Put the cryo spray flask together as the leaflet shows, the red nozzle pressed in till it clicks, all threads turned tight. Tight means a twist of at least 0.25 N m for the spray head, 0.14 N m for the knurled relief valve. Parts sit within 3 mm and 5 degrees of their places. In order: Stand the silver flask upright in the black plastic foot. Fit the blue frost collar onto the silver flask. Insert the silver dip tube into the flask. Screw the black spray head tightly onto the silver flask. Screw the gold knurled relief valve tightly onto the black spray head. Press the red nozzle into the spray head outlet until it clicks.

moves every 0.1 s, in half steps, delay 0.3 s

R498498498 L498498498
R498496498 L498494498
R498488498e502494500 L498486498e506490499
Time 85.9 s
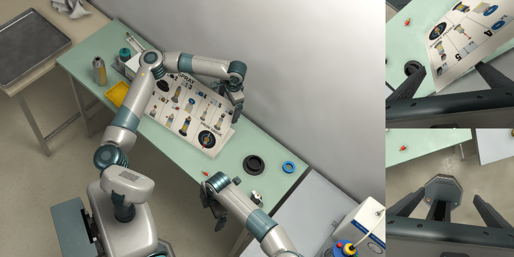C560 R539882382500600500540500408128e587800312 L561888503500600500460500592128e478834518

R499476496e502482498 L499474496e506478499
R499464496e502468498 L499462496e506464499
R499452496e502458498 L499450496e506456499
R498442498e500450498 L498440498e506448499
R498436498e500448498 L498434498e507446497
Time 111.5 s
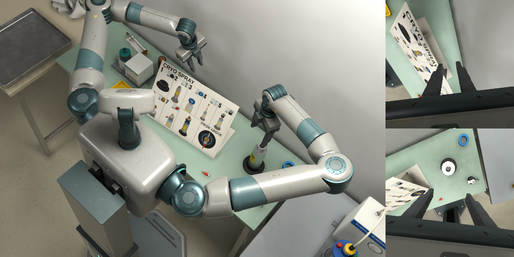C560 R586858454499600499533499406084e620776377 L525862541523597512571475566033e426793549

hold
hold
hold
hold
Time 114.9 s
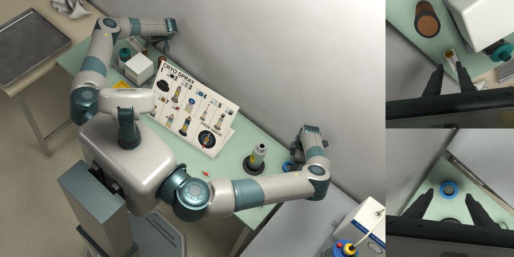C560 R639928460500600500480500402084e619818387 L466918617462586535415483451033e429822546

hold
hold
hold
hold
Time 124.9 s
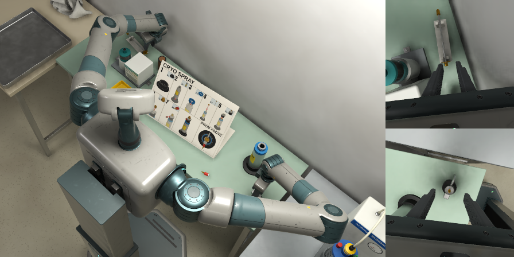C560 R597919419500600499437499422074e622809350 L465924620479594527578500562033e427821547

L493498493497498504500
L490498488493496509500
L486498486490494513500
L486496484490494513500
L490496488493496509500
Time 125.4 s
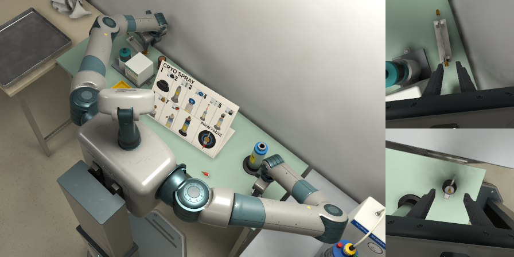C560 R597919419500600499437499422074e622809350 L465924620478594526578501562033e427821547

hold
L495496495
hold
hold
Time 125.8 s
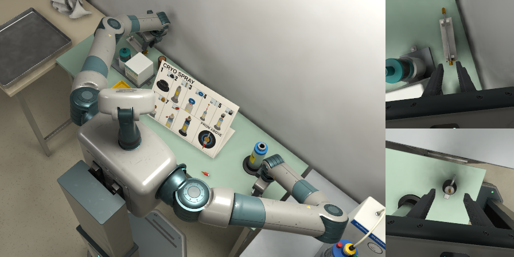C560 R597919419500600499437499422074e622809350 L463924618471594520576510564033e432822546

hold
L498512498
L500528500
L498554498
L498568498
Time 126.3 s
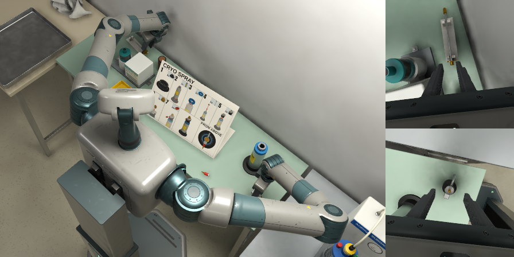C560 R597919419500600499437499422074e622809350 L463924618471594520576510564033e432822546

L498564498
L498548498502500500500
L499526496
hold
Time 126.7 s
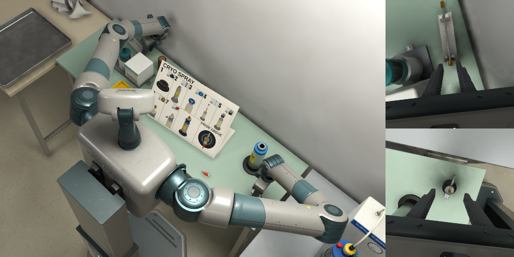C560 R597919419500600499437499422074e622809350 L463933618471594519576511564033e436828545

hold
hold
L498498498500500500467
hold
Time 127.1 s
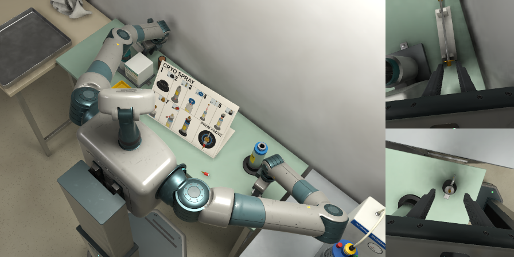C560 R597919419500600499437499422074e622809350 L463937618471593520576510564033e440833543

hold
hold
hold
hold
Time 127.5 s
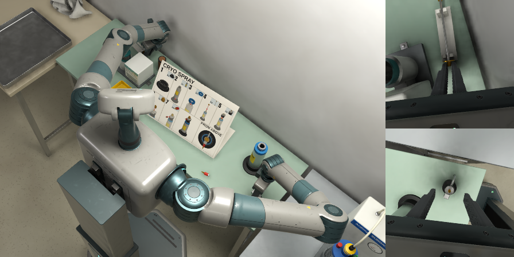C560 R597919419500600499437499422074e622809350 L463938618470593520576510564010e440833543

L499480496e503484505
L501460494
L508428487500500498500
L518404472499498494500
L537394451496496485500
L554396431495492481500
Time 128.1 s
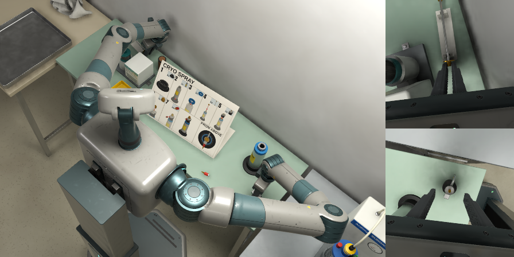C560 R597919419500600499437499422074e622809350 L463934618471593520576510564010e439831544

L566402419493492477500e448430513
L573406413493492477500
L575406410493492475500
L575406410492490475500
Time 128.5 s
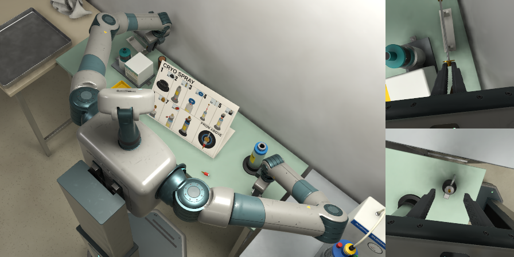C560 R597919419500600499437499422074e622809350 L470918610478596518575505566010e427818547

L575406410492490475500
L573406411492490475500
L575406410491492477500e486462500
L575406412491492477500e490464501
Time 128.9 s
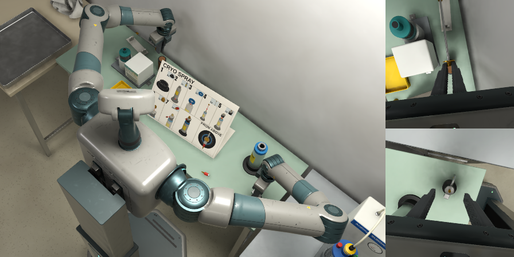C560 R597919419500600499437499422074e622809350 L484901594492599514571496570010e417806548

L577404412491492477500e496466499
L575406412489490476500e500472500
L573406411489490476500e502474500
L573406411489492476500e504472499
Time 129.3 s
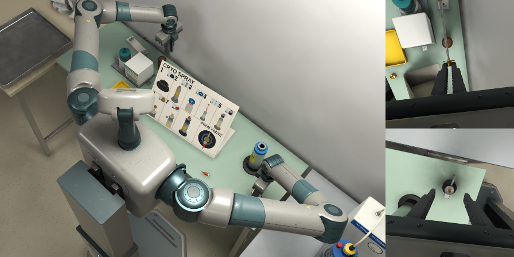C560 R597919419500600499437499422074e622809350 L495887582504599510567490573010e414801548

L573406411490492474500e508470499
L573406411489492476500e512472500
L573402411489492476500
L575404412489492476500
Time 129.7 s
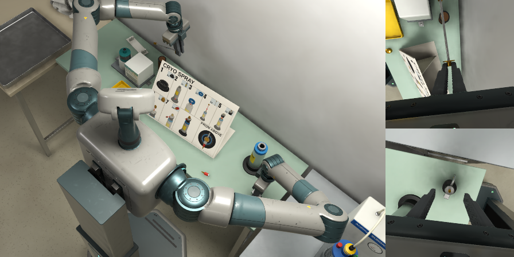C560 R597919419500600499437499422074e622809350 L508872567517598505561485577010e413796548

L573406411489492476500
L573406411489492476500
L573404413489492476500e530472500
L573404413487492476500e535468499
